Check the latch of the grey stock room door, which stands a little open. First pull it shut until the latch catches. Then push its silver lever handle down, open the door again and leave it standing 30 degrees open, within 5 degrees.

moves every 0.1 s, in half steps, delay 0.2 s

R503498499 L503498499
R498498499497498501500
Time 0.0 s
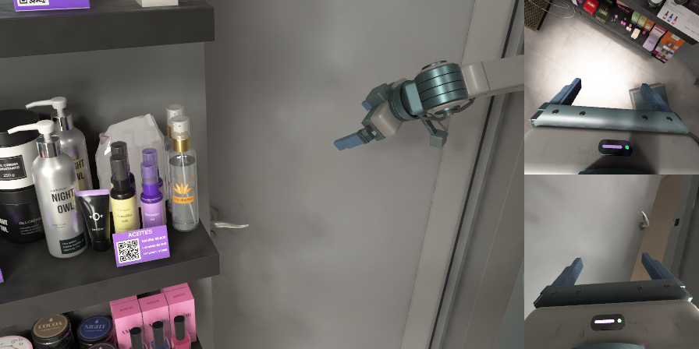C528 R547598484451559564447539424110e656567486 L468619290464591521565508576110e535547205

R492500502495498502500
R478506506489494503500
R464510507482490504500
R448516510474486506500 L501498498
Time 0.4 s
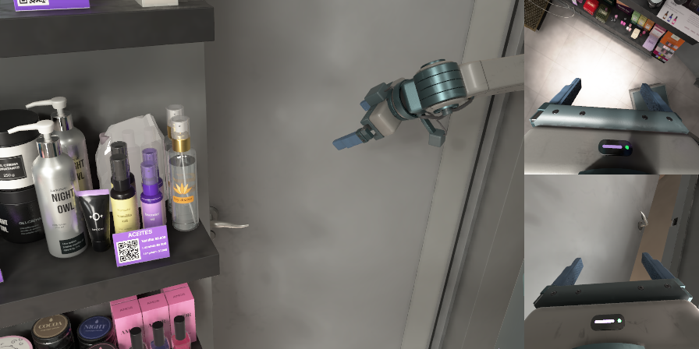C528 R546598484450560563448537423110e656568487 L468619291464591521565508576110e535547205

R435522514470482508500
R429530515465480513500
R427536516464478514500
R431544516463478516500
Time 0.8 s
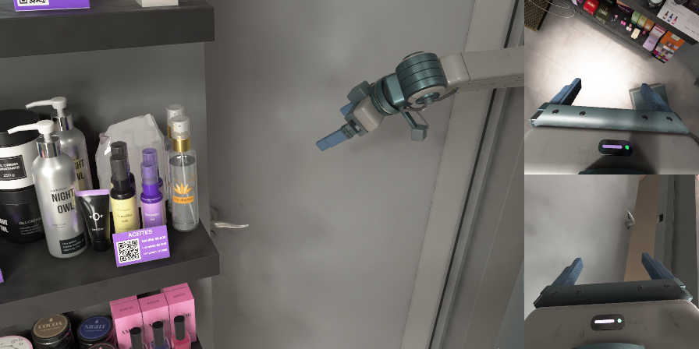C528 R536602487443567548454522414110e654567487 L468619290464591521565508576110e535547205

R434550515464476519500
R439556511465476521500
R441562506467478522460
R444566501467480525460
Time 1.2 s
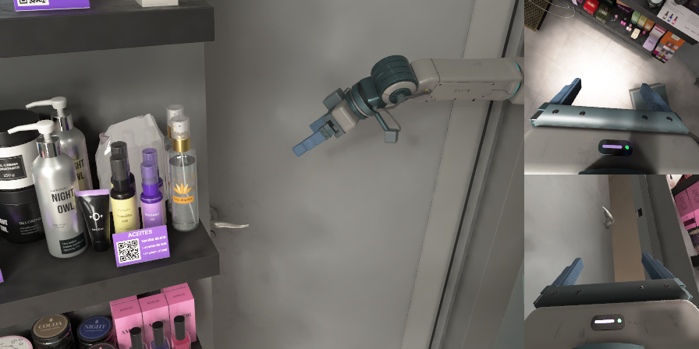C528 R522612490429568520468494405110e649584494 L468619290464591521565508576110e535547205

R448568494469480526460e489592507
R454566488470484529460
R458564485471486532460
R462562481471492534466
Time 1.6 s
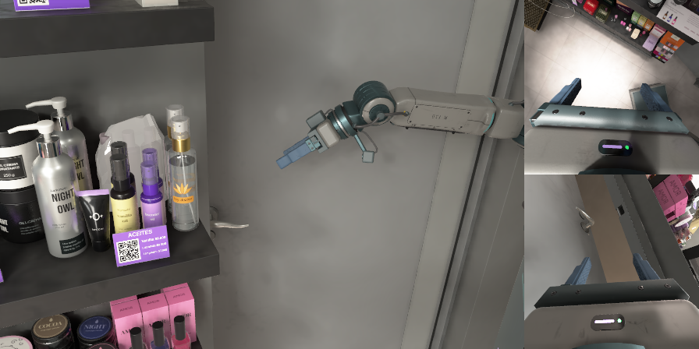C528 R512625489418557497483471406070e646603495 L468619291464591521565508576110e535547205

R467560481471496534500
R475556483471502534500
R485550487470506533500
R495544493471512532500
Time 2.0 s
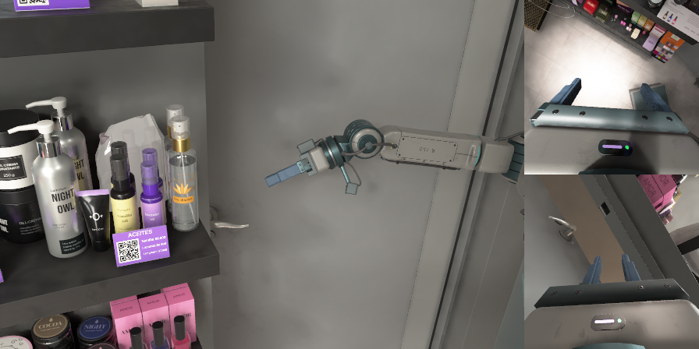C528 R505636486408537486494452413036e645625492 L468619291464591521565508576110e535547205

R505538498472518530500
R517532503471522527500
R527528506469522526500
R535522508470524524500
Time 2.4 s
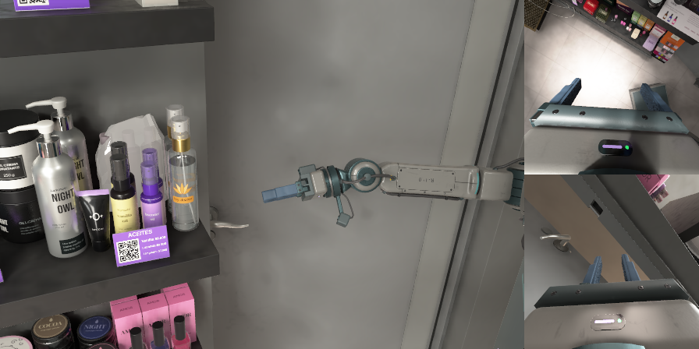C528 R505644486402517490497436423036e649634488 L468619290464591521565508576110e535547205

R538514510470524524500
R541508509471524523500
R542502508469524522500
R542498508469526522500
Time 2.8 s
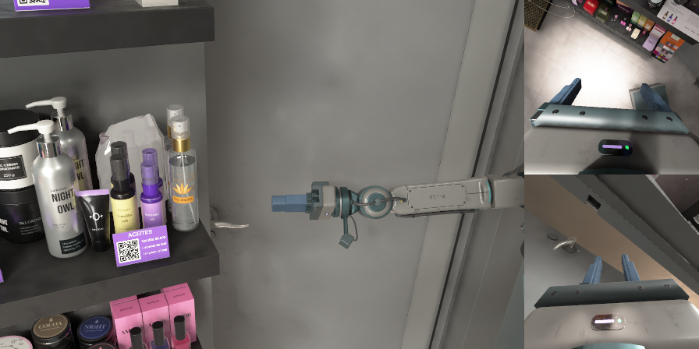C528 R511647487400501503497422437036e655632486 L468619291464591521565508576110e535547205

R541496509469528522500
R539498513469530519500
R538498515470530517500
R533502514470532513500
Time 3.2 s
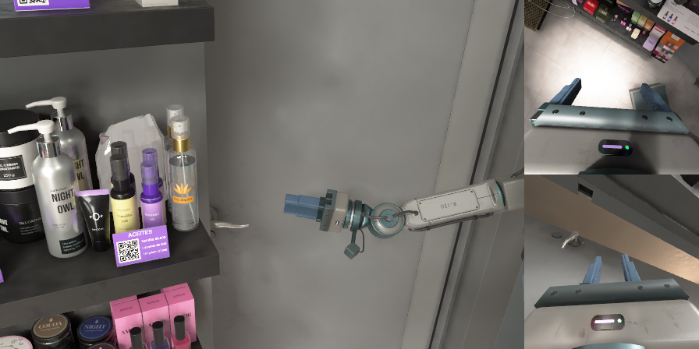C528 R518647489403490521499411454036e659630485 L468619290464591521565508576110e535547205

R529504514470532508500
R523506513469532506500
R518508513469534506500
R511510509468534505500
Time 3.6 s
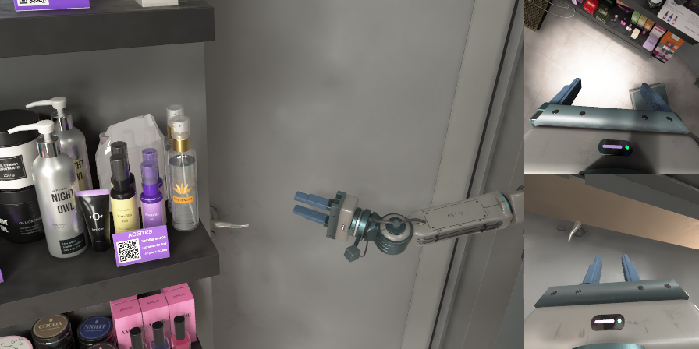C528 R523648492409490541498404472036e661638480 L468619290464591521565508576110e535547205

R502512504467532502500
R493510501467530502500
R483510497466530499500
R476512498466530499500
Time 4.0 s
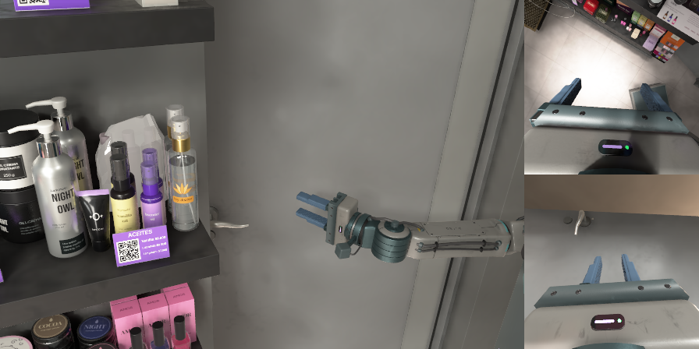C528 R523651493420499560496400493036e657659469 L468619290464591521565509576110e535547205

R472512496465530496500
R471514495466528495500
R467516493465528492500
R464520491465526489500
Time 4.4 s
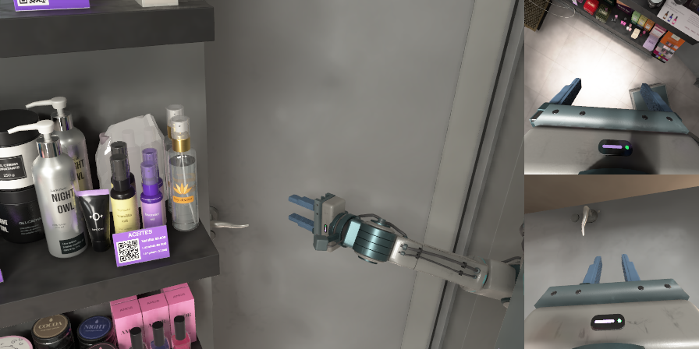C528 R519653493433514573495401515036e638681454 L468619290464591521565508576110e535547205

R461520485464526486500
R456520480464526486500
R452518475464526486500
R455514474468524487500
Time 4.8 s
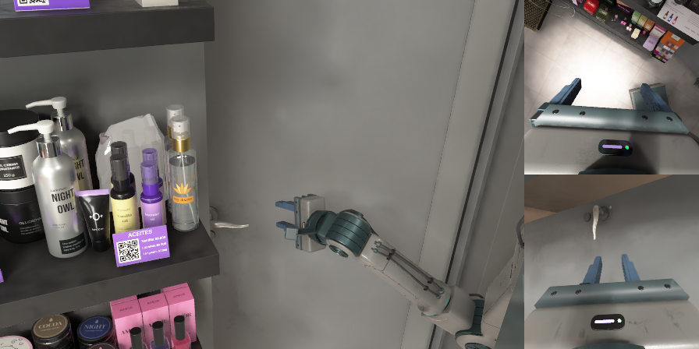C528 R511657491447535577492407537036e611693439 L468619290464591521565508576110e535547205

R459510475472520489500
R470504481480516491500
R480502486485512494500
R491500492
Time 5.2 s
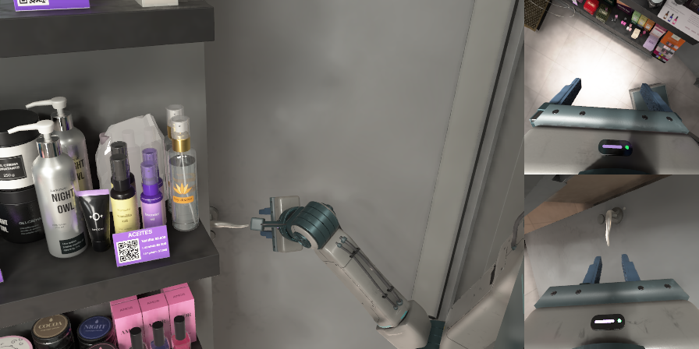C528 R503659487461552575492416554036e587693428 L468619290464591521565508576110e535547205

R498498496497504498500
R500498500
hold
hold
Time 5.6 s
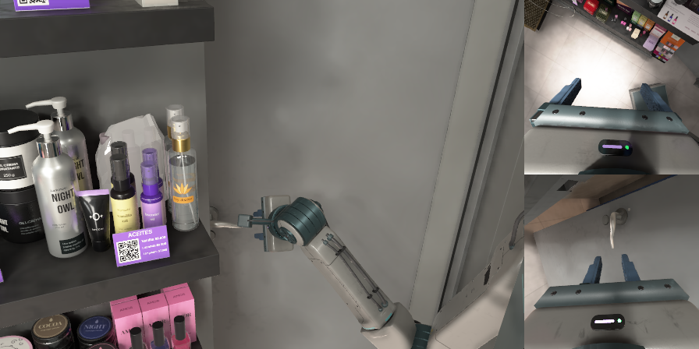C528 R501659485464556575492418557036e582693425 L468619290464591521565508576110e535547205

hold
hold
hold
R507496504
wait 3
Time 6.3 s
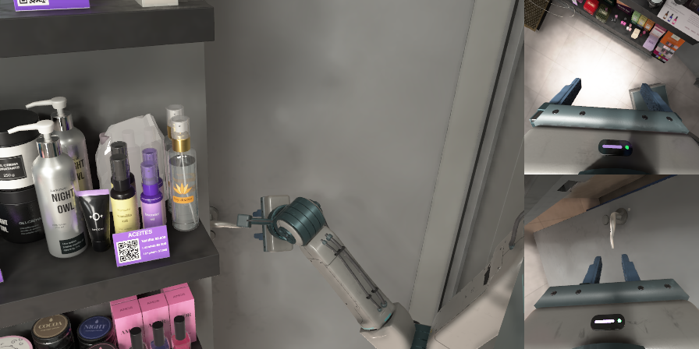C528 R502659486464556575492418557036e582692426 L468619290464591521565508576110e535547205

hold
R500502509
R495508518497500501500
R487514534489500499500
R480518548480500498500
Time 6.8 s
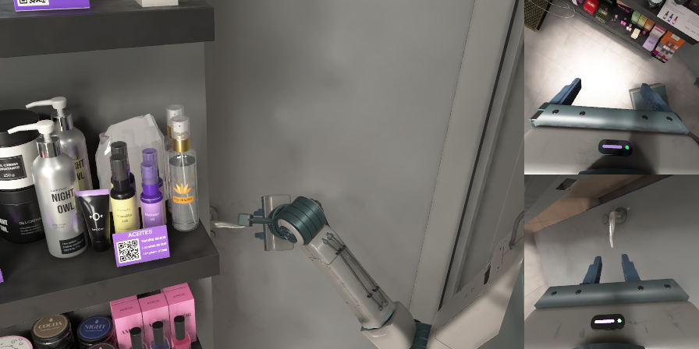C528 R502659486464556575492418557036e583692426 L468619290464591521565508576110e535547205

R476522558470500497500
R473524560463500497500
R475528557459500495500
R477532553457500494500
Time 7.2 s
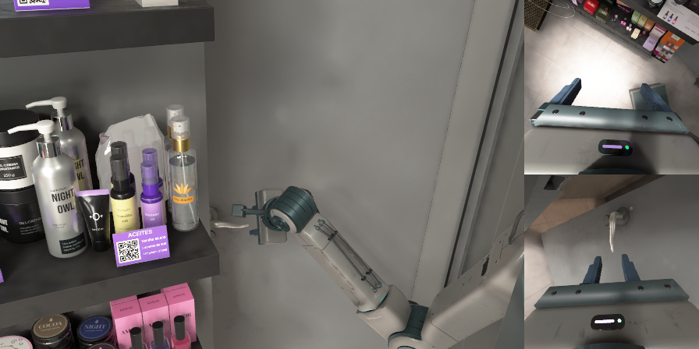C528 R497664495465566567491427567036e581686442 L468619290464591521565508576110e535547205

R479538545461500496500
R480544539467500497500
R481548533480498498500
R484546528491498500500
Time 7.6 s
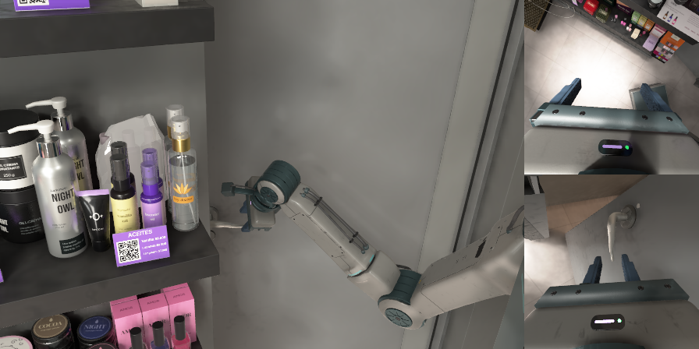C528 R493669503468580551489444582036e580679453 L468619290464591521565508576110e535547204

R488536521
R492526514500500500464
R496514507
R499506502
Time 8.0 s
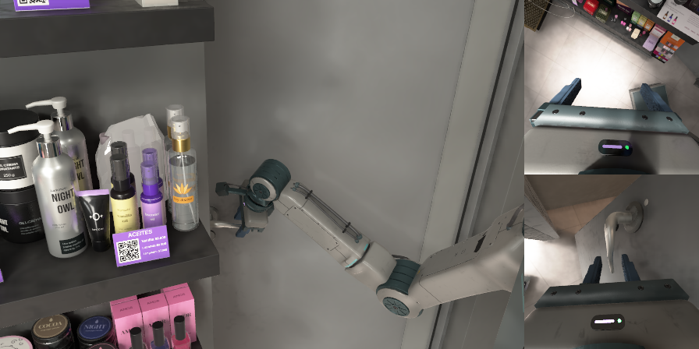C528 R490678509468584543488451587036e580677456 L468619290464591521565508576110e535547205

hold
hold
hold
hold
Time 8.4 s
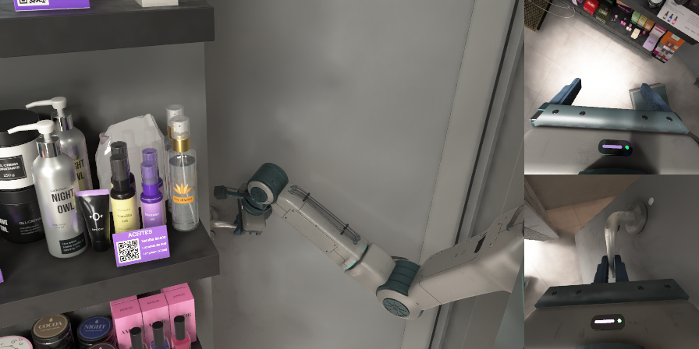C528 R489680510468585543488451587011e579677455 L468619290464591521565508576110e535547205

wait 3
R500496500
hold
hold
R503496490500498500500
R506496481500496500500
R514496460500492500500
R519496442500488500500
R529496420500484500500
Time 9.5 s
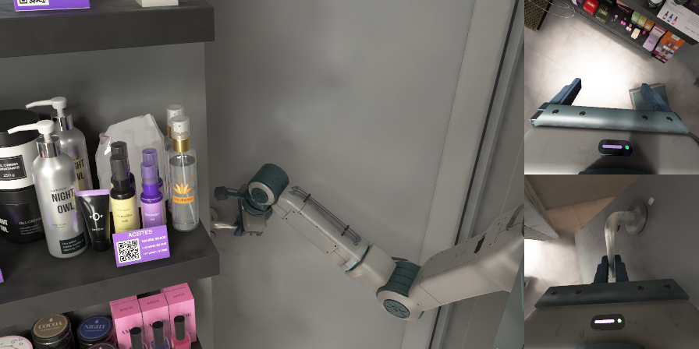C528 R489680508468584543487451586011e580677455 L468619291464591521565508576110e535547205

R534496407500482500500
R541496399500480500500
R543498400500480500500
R541498411500482500500
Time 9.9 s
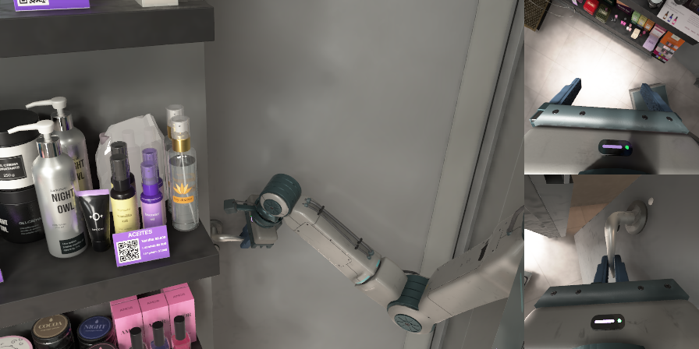C528 R495680492463584539478451584011e587684448 L468619291464591521565508576110e535547204

R535498426500484500500
R528498447498488499500
R520498461497492501500
R517498470498492499500
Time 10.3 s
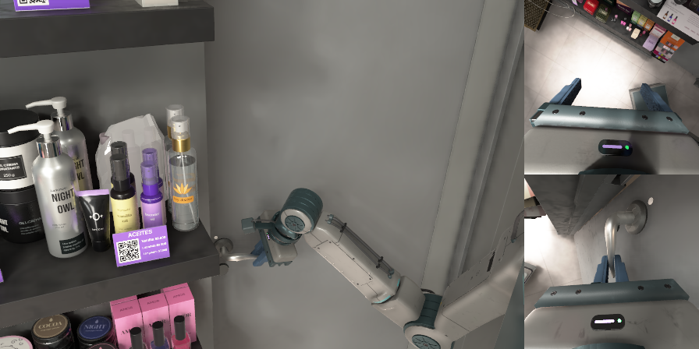C528 R501680479460584536470451582011e592688443 L468619290464591521565508576110e535547205

R516498472
R515498474500494500500
R514498476500494500500
R510498483
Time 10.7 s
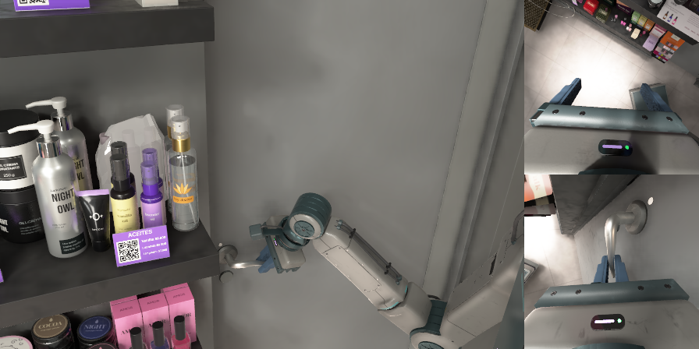C528 R504680474458584534468451581011e595690440 L468619291464591521565508576110e535547205

hold
hold
hold
hold
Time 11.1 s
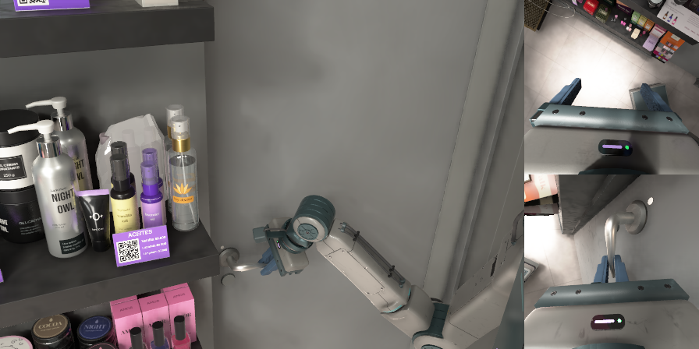C528 R505680473458584534467451580011e596691439 L468619291464591521565509576110e535547205

R503498495
R500498500498500499500
R498498503
R496498507
hold
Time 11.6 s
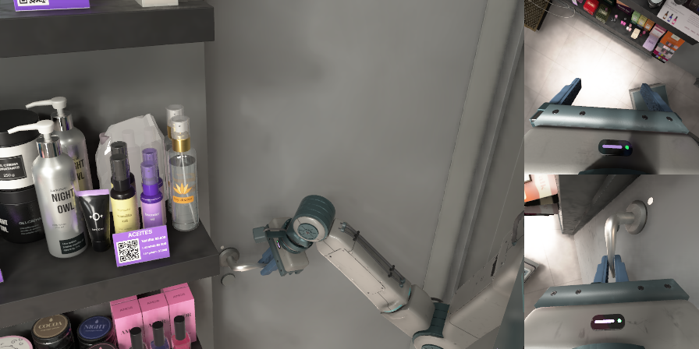C528 R505680473458584534467451581011e596691439 L469619290464591521565508576110e535547204

hold
R498498503500500500500
L502498501
hold
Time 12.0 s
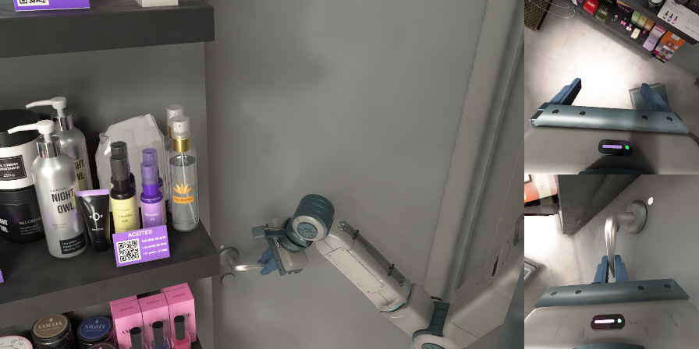C528 R505680473458584533467451581011e596691440 L469619290464591521565508576110e535547205

L502498501
R496498502499500502500
R497506501497500510500
R494514499492498518500
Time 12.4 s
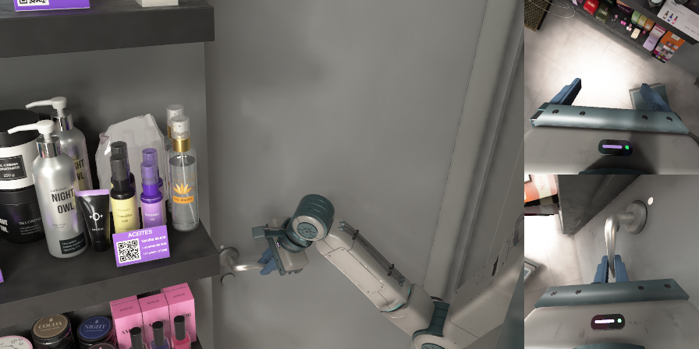C528 R505680473458584533467451581011e596691440 L468619290464591521565508576110e535547205

R491524495488498530500
R489532491486498538500
R485534489484498541500
R484532488482498540500
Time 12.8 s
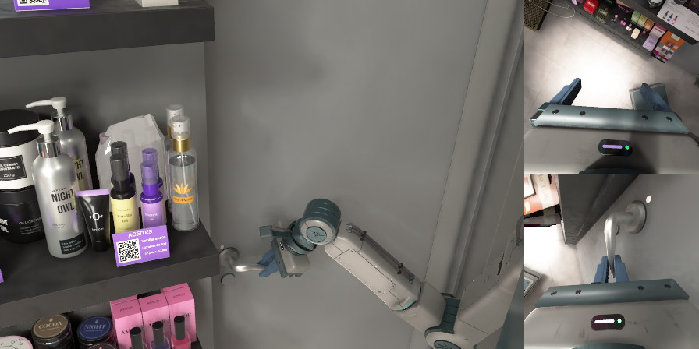C528 R503682472444578528475452584011e607690443 L469618290464591521565508576110e535547205

R481528489483498539500 L497500501
R479526488483498539500
R477524487484498537500
R479520488485498531500
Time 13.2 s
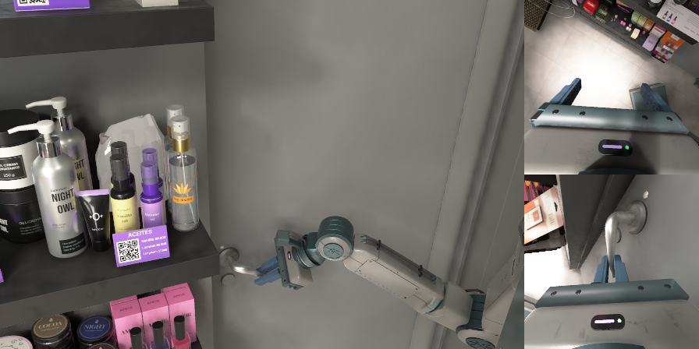C528 R501686471425563521487456589011e622689445 L469618291464591521565509576110e535546205

R484514491491498520500
L498500496
hold
R493506496
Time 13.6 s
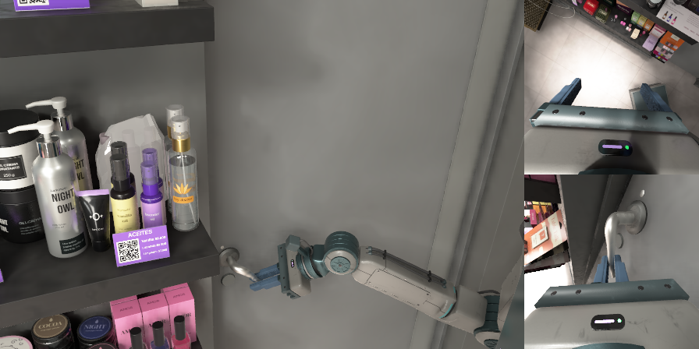C528 R499688470416552516493461592011e628689445 L469618291464591521565509576110e535546205

hold
R492506498
R487506506499500497500
R479506520499504497500
R466504548501510494500
R455504576503514490500
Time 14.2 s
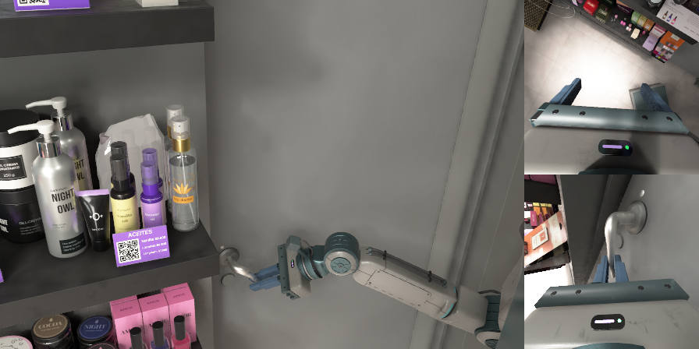C528 R498688471417552517493461592011e627689445 L469618290464591521565509576110e535547205

R451500603505518482500
R451498619507522476500
R456496627508524470500
R461494630508524465500
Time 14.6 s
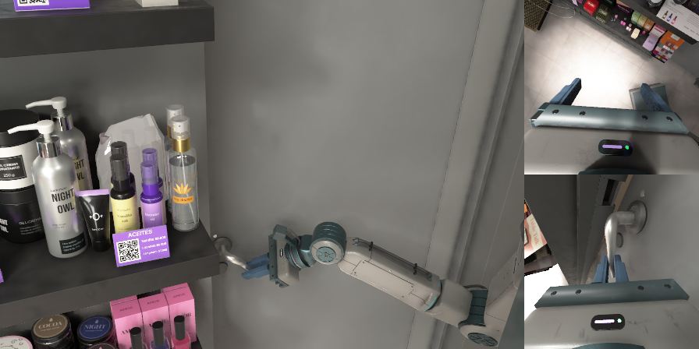C528 R493688482421556524498460591011e618688449 L469618290464591521565509576110e535546205

R468490629507524463500
R474490630507522463500
R480488629506522462500
R484488629503524463500
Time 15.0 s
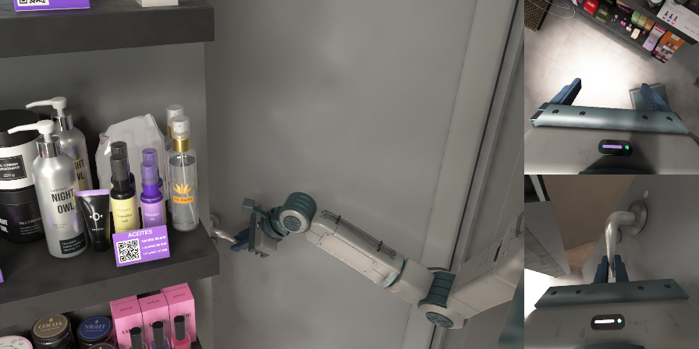C528 R487686505438569537504455589011e599682456 L469618290464591521565509576110e535546205

R489484629502524464500
R493482625500522468500
R497482611500520472500
R498484593498516478500 L502498501
